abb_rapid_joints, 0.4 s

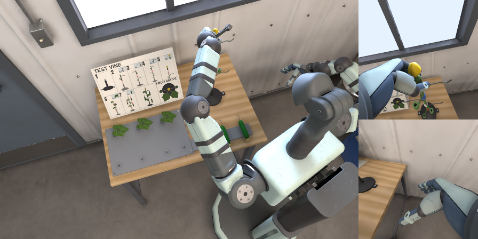R joints 137 118 52 123 62 9 -35, 391 -387 905, 20 62 -76, 82 -53 -22, 81, tips 13 -10 103, 18 89 104, 3 90 105, -11 90 102. L joints 127 3 71 64 44 -19 1, 603 -111 1176, -6 -60 -80, -100 3 5, 12, tips 18 -23 103, 12 -59 103, 6 -37 57, -8 -34 52. Torso joints 719. Base. Camera -42 439 2091, 41 -21 -89, -56 -82 -7
T_ROB_R: MoveAbsJ [137.4,117.5,51.8,122.6,62.1,9.4,-34.8], vmax, fine, tool0;
T_ROB_R: g_MoveTo 80.6;
T_ROB_R: Set_thumb [12.6,-10.4,103.3];
T_ROB_R: Set_index [17.8,89.0,104.3];
T_ROB_R: Set_middle [3.3,89.6,105.3];
T_ROB_R: Set_ring [-10.5,89.9,102.2];
T_ROB_L: MoveAbsJ [126.9,3.4,70.6,64.1,43.7,-18.7,0.8], vmax, fine, tool0;
T_ROB_L: g_MoveTo 12.0;
T_ROB_L: Set_thumb [17.9,-23.1,103.0];
T_ROB_L: Set_index [12.3,-58.9,103.5];
T_ROB_L: Set_middle [5.7,-36.5,57.4];
T_ROB_L: Set_ring [-8.1,-33.9,51.5];
Set_torso [718.8];
Set_base [0.0,0.0,0.0];

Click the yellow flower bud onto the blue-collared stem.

T_ROB_L: MoveAbsJ [127.6,4.6,70.6,64.1,43.9,-19.5,0.7], vmax, fine, tool0;
T_ROB_L: g_MoveTo 21.2;
T_ROB_L: Set_thumb [13.0,-16.3,104.5];
T_ROB_L: Set_index [12.3,-63.9,105.5];
T_ROB_L: Set_middle [4.7,-36.5,61.4];
T_ROB_L: Set_ring [-8.1,-33.6,55.4];
Set_base [0.1,0.1,0.0];
